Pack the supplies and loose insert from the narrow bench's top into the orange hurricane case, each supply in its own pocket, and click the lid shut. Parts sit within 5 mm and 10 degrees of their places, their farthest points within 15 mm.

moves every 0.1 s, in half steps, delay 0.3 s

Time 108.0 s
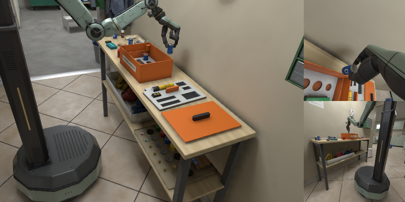C533 R533618590507595469598499522014t520533648i521579650m508554576r487551567e425599576

R486498500501464502500
R484502501501464502500
R486500500501464502500
R486500500501464502500
R484498498500464500500
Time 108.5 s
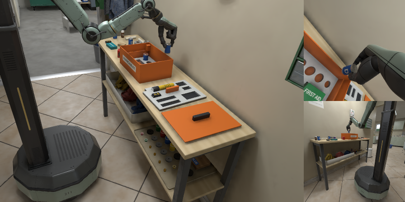C533 R529618591517595474584500555014t520533648i521579650m508554576r487551567e422602571

R484498498500464500500
R486498500501464502500
R486500500501464502500
R486500500501464502500
R486500500501466502500
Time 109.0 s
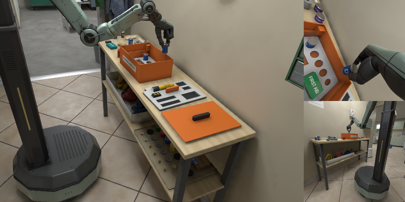C533 R525618591525595481560500580014t520533648i521579650m508554576r487551567e421603566

R484498498500466500500
R484500498500464500500
R484502498501464502500
R483502499501464502500
R483504499500464500500
